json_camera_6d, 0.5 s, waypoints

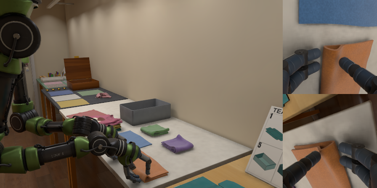R 3 319 928, 43 81 40, -86 51 -10, 27, tips 0 -23 146, 12 21 147, -12 22 147. L -102 281 1116, 43 81 40, 76 -56 31, 27, tips 0 23 145, 12 -22 147, -12 -22 147. Base. Camera 538, -3 -98 -21
{"right": {"position": [0.003, 0.319, 0.928], "rotation": [0.280, 0.301, -0.912, -0.857, 0.507, -0.096], "gripper": 0.027, "thumb": [0.000, -0.023, 0.146], "index": [0.012, 0.021, 0.147], "middle": [-0.012, 0.022, 0.147]}, "left": {"position": [-0.102, 0.281, 1.116], "rotation": [-0.479, -0.174, 0.860, 0.765, -0.564, 0.312], "gripper": 0.027, "thumb": [0.000, 0.023, 0.145], "index": [0.012, -0.022, 0.147], "middle": [-0.012, -0.022, 0.147]}, "base": [0.000, 0.000, 0.000]}

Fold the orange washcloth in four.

{"right": {"position": [-0.023, 0.318, 0.914], "rotation": [0.274, 0.288, -0.918, -0.882, 0.455, -0.120], "gripper": 0.030, "thumb": [0.000, -0.025, 0.146], "index": [0.012, 0.024, 0.147], "middle": [-0.012, 0.024, 0.147]}, "left": {"position": [-0.128, 0.281, 1.102], "rotation": [-0.479, -0.169, 0.862, 0.792, -0.506, 0.341], "gripper": 0.030, "thumb": [0.000, 0.025, 0.145], "index": [0.012, -0.024, 0.147], "middle": [-0.012, -0.024, 0.147]}, "base": [0.000, 0.000, 0.000]}
